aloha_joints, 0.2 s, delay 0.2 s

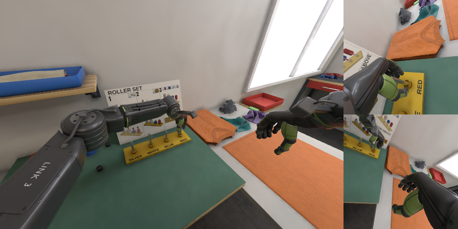R joints 89 76 -50 127 -93 95 -136, 379 -300 231, -1 0 -100, 100 9 -1, 49, tips 14 15 124, 21 79 125, 4 79 125, -13 80 122, -28 81 110. L joints 97 4 -103 57 84 -50 31, 642 -53 72, 1 0 -100, -89 46 -1, 36, tips 14 -21 124, 21 -72 125, 4 -72 126, -12 -73 122, -28 -75 109. Torso joints 352. Base. Head 0 32. Camera 111 -1 495, 85 0 -52, 0 -100 0
[1.691, 0.077, -1.794, 0.994, 1.467, -0.874, 0.542, 0.38, 0.014, -0.021, 0.124, 0.021, -0.072, 0.125, 0.004, -0.072, 0.126, -0.012, -0.073, 0.122, -0.028, -0.075, 0.109, 1.545, 1.335, -0.865, 2.223, -1.616, 1.665, -2.375, 0.51, 0.014, 0.015, 0.124, 0.021, 0.079, 0.125, 0.004, 0.079, 0.125, -0.013, 0.080, 0.122, -0.028, 0.081, 0.110, 0.352, 0.000, 0.000, 0.000, 0.003, 0.550]

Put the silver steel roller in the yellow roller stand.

[1.771, 0.078, -1.737, 0.975, 1.527, -0.967, 0.489, 0.41, 0.015, -0.020, 0.124, 0.021, -0.074, 0.125, 0.004, -0.074, 0.126, -0.012, -0.074, 0.122, -0.028, -0.076, 0.109, 1.547, 1.334, -0.864, 2.222, -1.615, 1.667, -2.375, 0.52, 0.015, 0.014, 0.124, 0.021, 0.079, 0.125, 0.004, 0.079, 0.125, -0.013, 0.080, 0.122, -0.028, 0.081, 0.110, 0.352, 0.000, 0.000, 0.000, 0.006, 0.551]
